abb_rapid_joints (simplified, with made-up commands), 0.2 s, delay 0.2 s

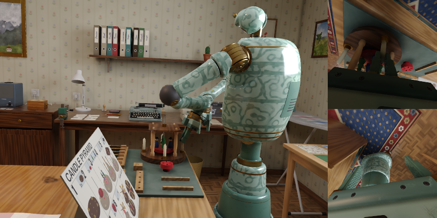R joints 75 36 -114 100 -132 71 -126, 370 -173 85, 0 1 -100, 0 -100 -1, 110. L joints 52 38 -99 124 78 -128 14, 277 200 109, 22 34 -91, -84 54 0, 12. Torso joints 455. Base. Camera -486 1351 483, 61 -78 -15, -78 -62 5
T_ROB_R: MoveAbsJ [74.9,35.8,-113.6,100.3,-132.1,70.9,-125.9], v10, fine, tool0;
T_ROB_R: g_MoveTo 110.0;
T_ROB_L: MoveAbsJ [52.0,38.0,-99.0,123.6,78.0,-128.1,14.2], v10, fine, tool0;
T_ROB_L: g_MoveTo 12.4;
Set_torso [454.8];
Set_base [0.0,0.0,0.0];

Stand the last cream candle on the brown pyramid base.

T_ROB_L: MoveAbsJ [51.0,37.7,-99.4,121.9,75.6,-126.0,12.6], v40, fine, tool0;
T_ROB_L: g_MoveTo 0.1;
